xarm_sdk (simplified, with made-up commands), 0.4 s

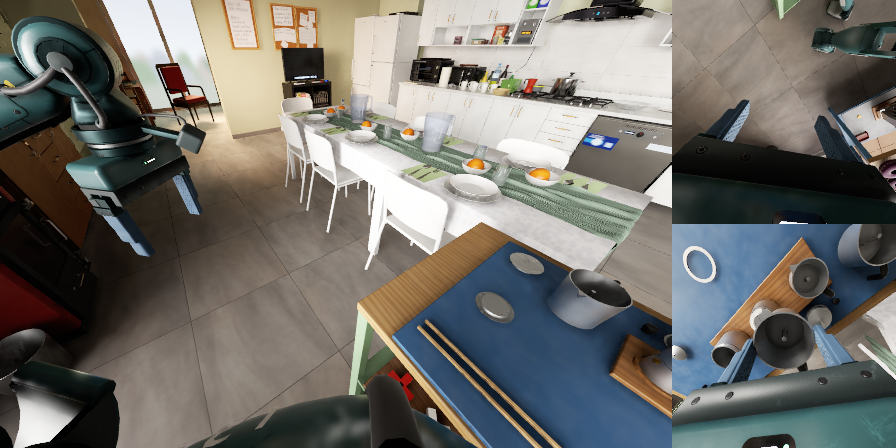R 320 -612 1048, 0 2 -100, 97 25 1, 78. L 334 320 1092, 0 0 -100, -100 2 0, 92. Base. Head 11 39. Camera 114 16 1312, 77 15 -62, 19 -98 0
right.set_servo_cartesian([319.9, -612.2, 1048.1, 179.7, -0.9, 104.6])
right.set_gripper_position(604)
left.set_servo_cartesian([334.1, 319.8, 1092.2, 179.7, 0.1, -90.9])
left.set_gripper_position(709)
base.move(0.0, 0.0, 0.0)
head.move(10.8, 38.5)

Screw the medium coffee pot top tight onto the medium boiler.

right.set_servo_cartesian([306.6, -684.3, 1015.9, 179.7, -0.4, 115.7])
right.set_gripper_position(528)
left.set_servo_cartesian([334.0, 319.9, 1091.8, 179.7, 0.2, -90.9])
base.move(0.2, 0.1, 0.0)
